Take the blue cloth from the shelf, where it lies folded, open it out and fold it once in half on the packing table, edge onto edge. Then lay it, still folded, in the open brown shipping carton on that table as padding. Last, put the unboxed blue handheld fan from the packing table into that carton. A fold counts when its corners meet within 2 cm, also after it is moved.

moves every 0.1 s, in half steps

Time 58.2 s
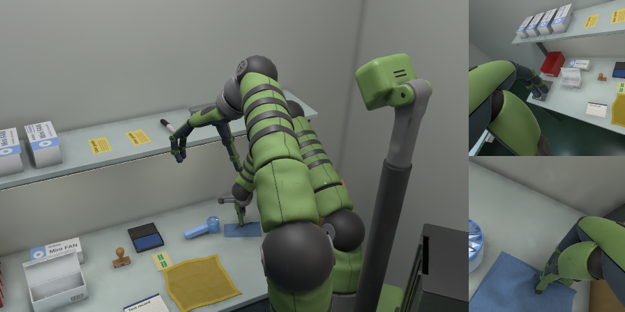C532 R510812625509599495497505600000t516534646i515545643m506536571e544669584 L488641474500600500594500467118t515527641i523390644m506390644e525617374

R501460476
R501470478m501501496
hold
hold
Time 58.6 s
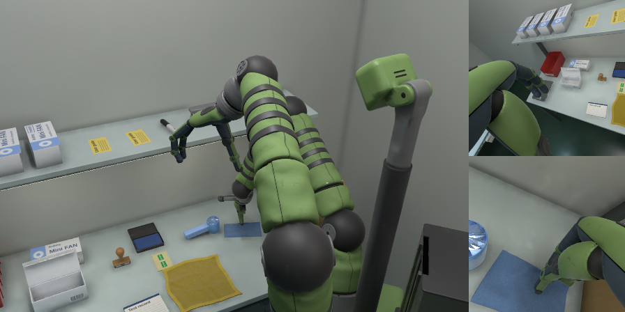C532 R510807622509599495497505600000t516534646i515545643m507536569e545664581 L488641474500600500594500467118t515527641i523390644m506390644e525617374

R502496497m500500497
Rt499504500i500496499m500501496
Rt499502500i500498500m500499499
R502502501t499501500i500499500m500499500
R502512511500498500500t499495500i500505500m500498504
R504522521500496500500t499488500i500514500m500499505
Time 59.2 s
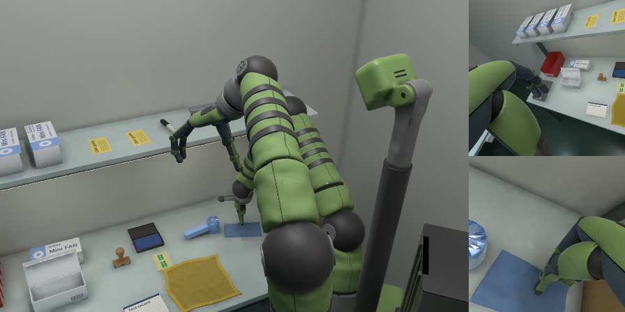C532 R510808622509599495497505600000t516533646i515547644m506535570e545665582 L488641474500600500594500467118t515527641i523390644m506390644e525617374

R505526526500494500500t499485500i500518500m500498510
R505522524
R502512514t499491499m500500508
R502504504i500501500
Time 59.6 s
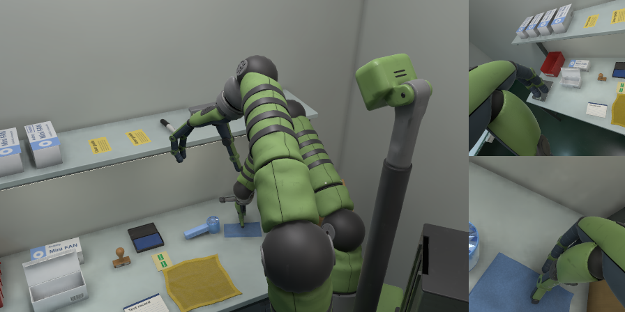C532 R511812627510599495494505600013t517521647i515565644m506533579e545669584 L488641474500600500594500467118t515527641i523390644m506390644e525617374

hold
hold
hold
R501500498
R501504498
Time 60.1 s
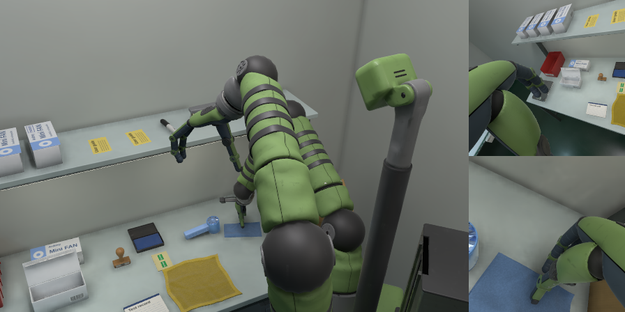C532 R511812627509599495494505600013t517521647i515564644m506533581e545669584 L488641474500600500594500467118t515527641i523390644m506390644e525617374

R501508498m499500502
R501510498i500499500
R501510498
R501510498
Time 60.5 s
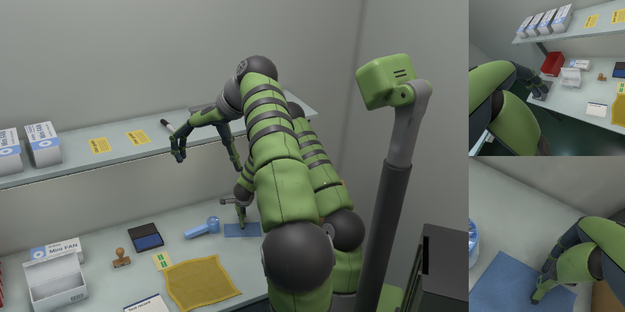C532 R511814627509599495494505600013t516520647i515564644m505533582e545671585 L488641474500600500594500467118t515527641i523390644m506390644e525617374

R500508497
R502496497t499497499m500501500
R502496497t498497499
hold
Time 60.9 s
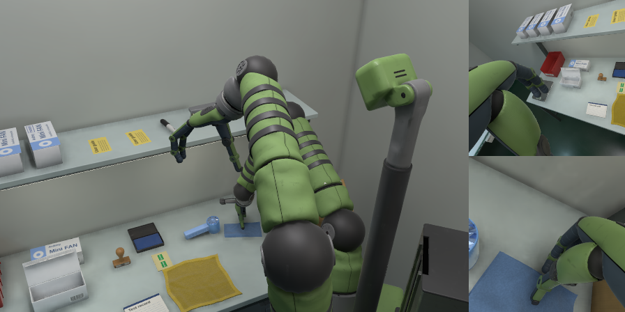C532 R511814627509599495494505600014t516520647i515564644m505534581e545671585 L488641474500600500594500467118t515527641i523390644m506390644e525617374

hold
Rt498497500m501500500
Rt498496500
R500498497t499505500i500495500
Rt500505500
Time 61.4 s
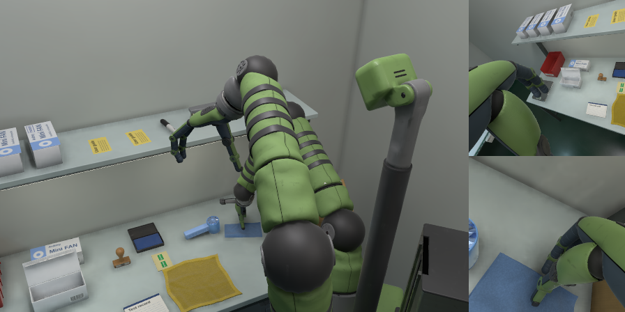C532 R511814627509599495494505600012t515520647i515562644m506533581e545671585 L488641474500600500594500467118t515527641i523390644m506390644e525617374

Ri500495500
Rt500501500i500498500
Rt499504500i500496498m501500499
Rt500508500i501492497m501500496
Rt500511500i501490497
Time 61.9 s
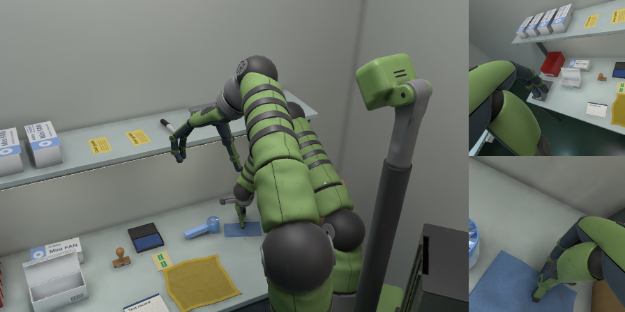C532 R511814627509599495494505600005t516525647i515556642m507534580e545671585 L488641474500600500594500467118t515527641i523390644m506390644e525617374

Rm500500496
Rt499508500i500495499m500500496
Rt499505500i500498500m500500496
Rt499502500i500500501m500500496
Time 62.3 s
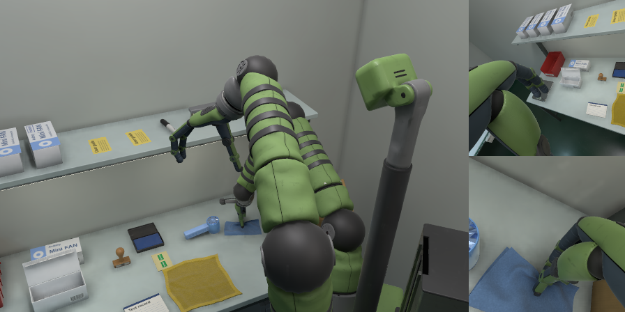C532 R511814627509599495494505600000t517531647i516549641m506535577e545671585 L488641474500600500594500467118t515527641i523390644m506390644e525617374

Rt499501499i500501501m500500496
Rt498500499
Ri499501501m500500496
Rm500499498
Rt499500500m500498500
Rm501498501
Rm500499502
Rt499501500i500499500
Rt499505500i500495499
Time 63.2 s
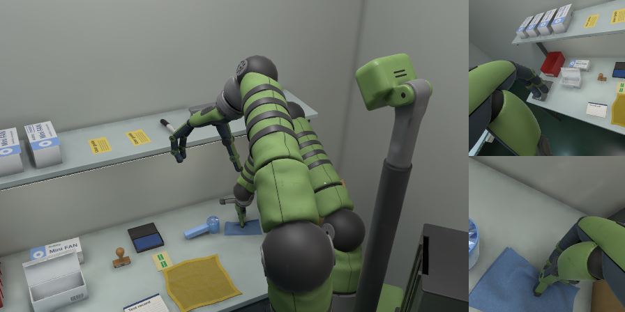C532 R511814627509599495494505600000t516531646i515551643m506534577e545671585 L488641474500600500594500467118t515527641i523390644m506390644e525617374

Rt499509499i501492497m501500496
Rt499510499i501492497
hold
Rt499510499i501492497m500500496
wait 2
Rm500500496
hold
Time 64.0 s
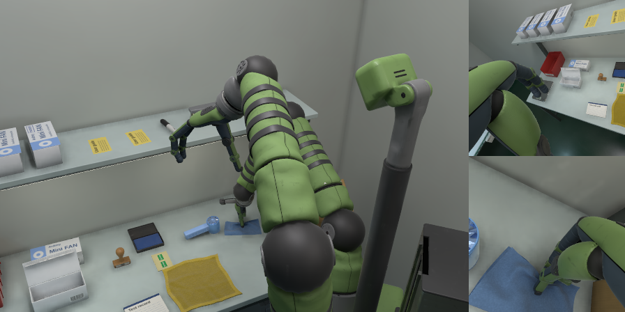C532 R511814627509599495494505600000t516533646i516549643m506535573e545671585 L488641474500600500594500467118t515527641i523390644m506390644e525617374

hold
Rt499508500i501493498
Rt499500500i500501499m500499501
Rt499490501i500510501m500500503
Rt498486501i499514501m500497506
Rt498485500i499513501m500498505
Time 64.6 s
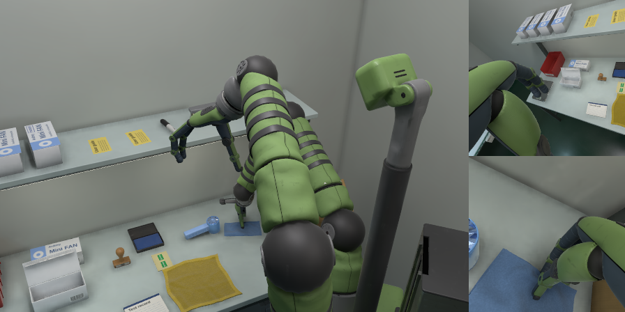C532 R511814627509599495494505600008t516524647i515560644m506533577e545671585 L488641474500600500594500467118t515527641i523390644m506390644e525617374

Rt498488499m500499504
Rt498492499i500502500
Rm501501502
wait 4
Rt497498500
hold
hold
hold
R501494498502500501500t496499500
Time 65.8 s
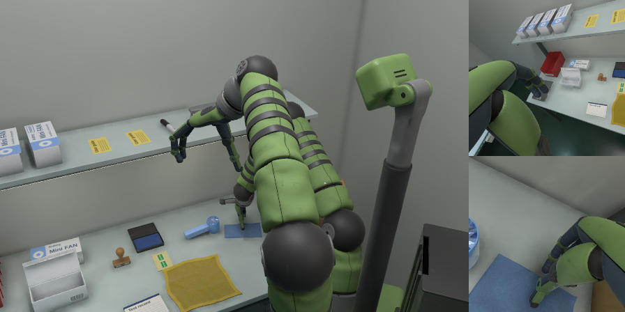C532 R511814627509599495494505600016t516517647i515564644m506532579e545671585 L488641474500600500594500467118t515527641i523390644m506390644e525617374

R500486503506498502500t496499499
R502482504t496499499
Rt498501500
Rt499500500
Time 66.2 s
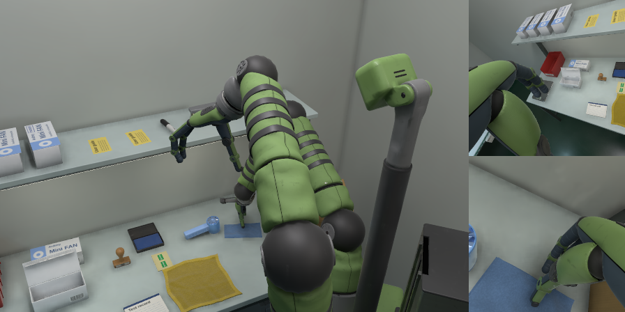C532 R511812628509600498493503600015t516518647i515564644m506532579e546669585 L488641474500600500594500467118t515527641i523390644m506390644e525617374

Rt499500500m500501502
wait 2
R500498497m500501502
R498500493t499499499
R497502488m500501502
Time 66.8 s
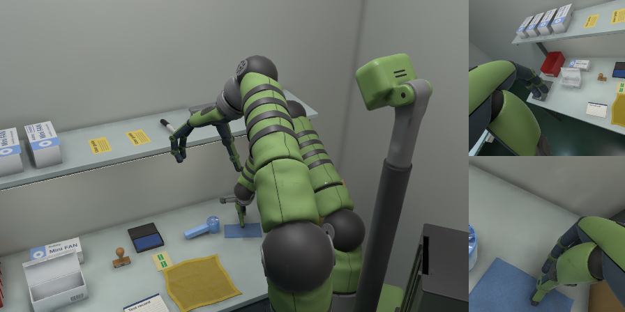C532 R511812627509600498493503600014t516519647i515564644m506533580e545669584 L488641474500600500594500467118t515527641i523390644m506390644e525617374

R498504489m500501502
R499506492t499498499m500501502
R501508496
R501510498
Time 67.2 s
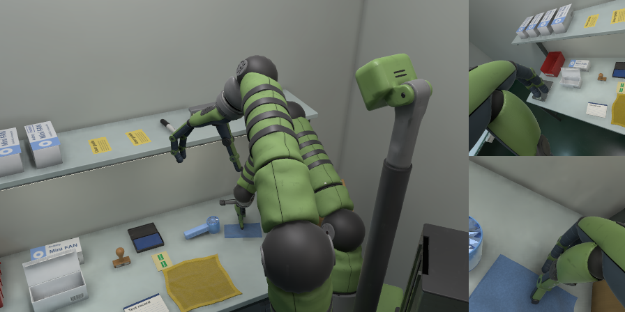C532 R511814626509600498493503600012t517521647i515564644m506533581e545670585 L488641474500600500594500467118t515527641i523390644m506390644e525617374

R501510498
R501510498
R502496497
R502496497t498496499
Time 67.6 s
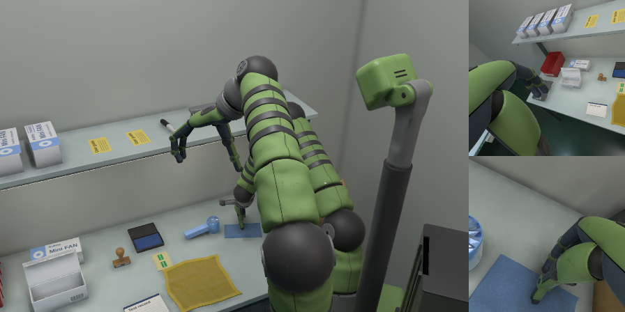C532 R511814626509600498493503600012t516521647i515564644m506533581e545671585 L488641474500600500594500467118t515527641i523390644m506390644e525617374

Rt498496500m501500500
hold
Rt498496500
Rt497497500
Rt498504500i500494500
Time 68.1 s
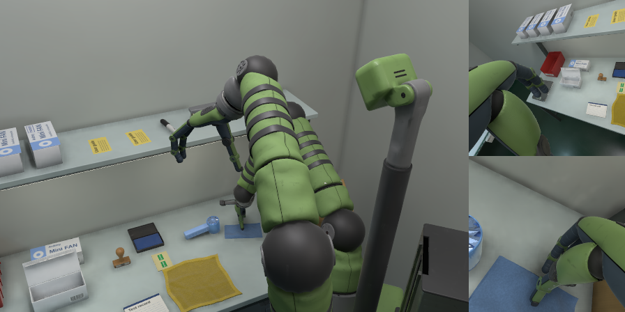C532 R511814626509600498493503600015t516518647i515564644m506532581e545671585 L488641474500600500594500467118t515527641i523390644m506390644e525617374

Rt499505500
Ri500494500
Rt499505500i500496500
Rt498501500i500497499
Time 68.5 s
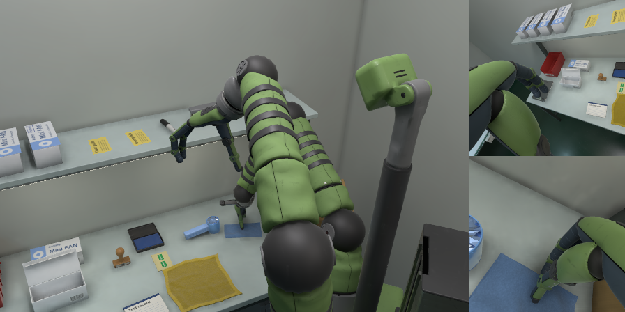C532 R511814626509600498493503600007t517523647i515557644m507533580e545671585 L488641474500600500594500467118t515527641i523390644m506390644e525617374

Rt499505500i501494498m500500499
Rt499509500i501491497m500500496
Rt499510500i501491497
Rt499509500i500493498m500500496
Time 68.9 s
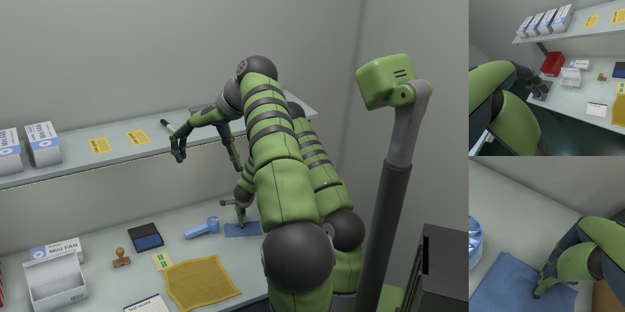C532 R511814626509600498493503600000t517529647i516549641m506534578e545671585 L488641474500600500594500467118t515527641i523390644m506390644e525617374

Rt499505500i500497500m500500496
Rt499502500i500500501
Rt499501499i500501501m500500496
Rt498500499i499502501
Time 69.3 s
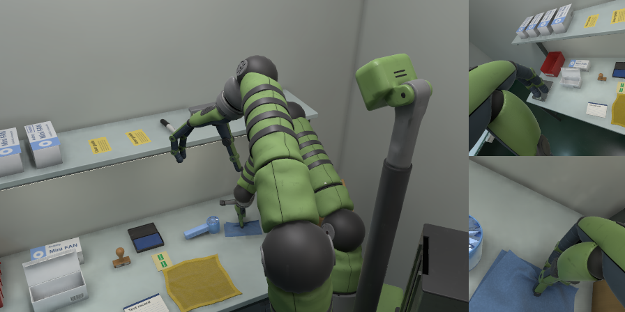C532 R511814626509600498493503600000t516531647i516547642m506534576e545671585 L488641474500600500594500467118t515527641i523390644m506390644e525617374

hold
Rm501499499
Rt499500500i500500501m501499501
Rm500499502
hold
Rt499502500i500498500m500499502
Rt499506500i500495498m500499500
Rt499510500i501491497m500500496
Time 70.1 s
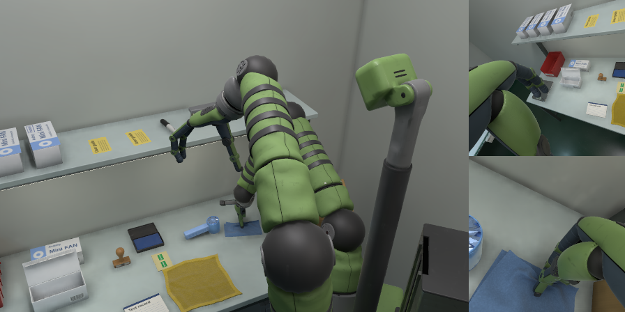C532 R511814626509600498493503600000t516531646i516547643m506534577e545671585 L488641474500600500594500467118t515527641i523390644m506390644e525617374

Rt499510499
Ri501492497
Rm501500496
Rt499510499
Ri501492496
Rm500500496
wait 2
R502480491m500500496
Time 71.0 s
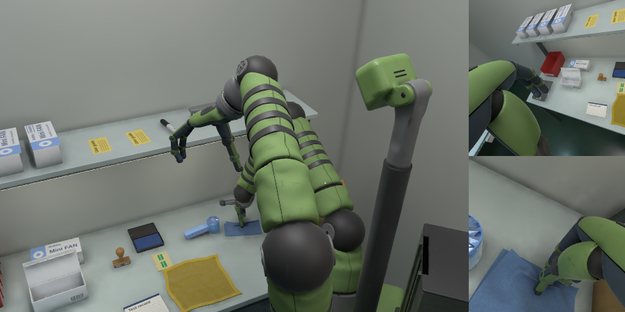C532 R511814626509600498493503600000t516532646i515547643m506535573e545671585 L488641474500600500594500467118t515527641i523390644m506390644e525617374

R502462484
R503446470503498500500
R503440460m501500496
R505446446
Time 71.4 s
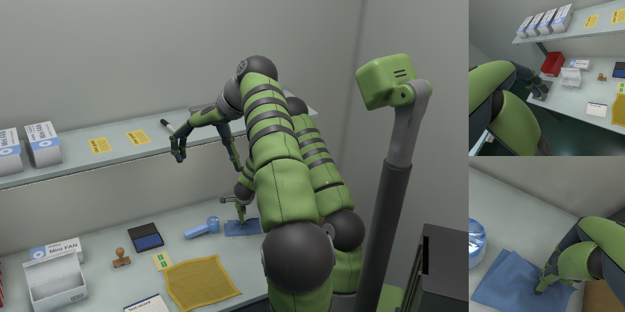C532 R511807622509600499493502600000t516533646i515547643m506535571e547664582 L488641474500600500594500467118t515527641i523390644m506390644e525617374

R507456438500500500500
R508476429
R508494426503500500500
R508516426504500501500
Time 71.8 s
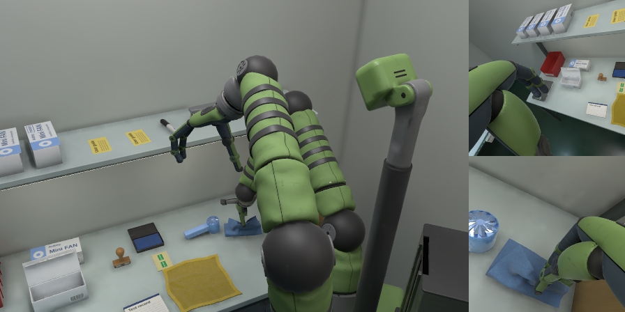C532 R512802611509600499493501600000t516533646i515547643m507535571e548659579 L488641474500600500594500467118t515527641i523390644m506390644e525617374

R505530429507500500500
R507540433509500502500
R505542439510498500500
R505540446509498502500
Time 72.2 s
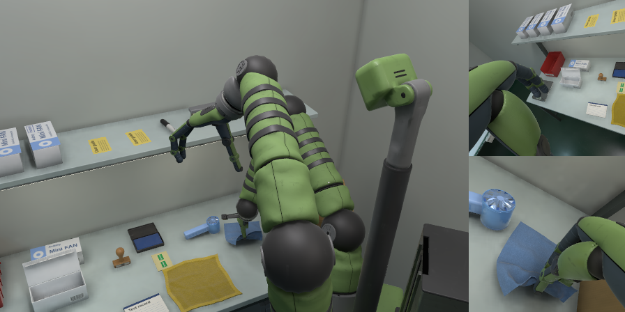C532 R513808600508600504492496600000t516533646i515547643m507535571e543664581 L488641474500600500594500467118t515527641i523390644m506390644e525617374

R504534458509498502500
R502522474
R502510487503500500500
hold
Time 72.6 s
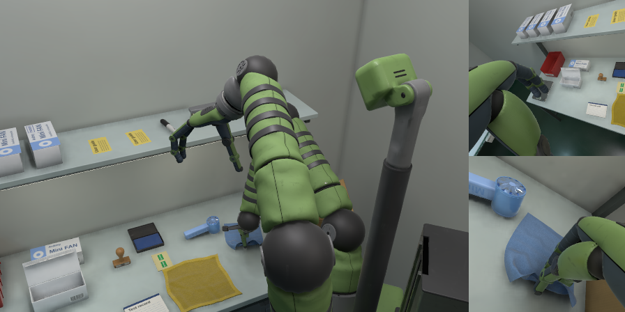C532 R513813595508599508492493599000t516533646i515547643m507535571e540670582 L488641474500600500594500467118t515527641i523390644m506390644e525617374

hold
hold
hold
hold
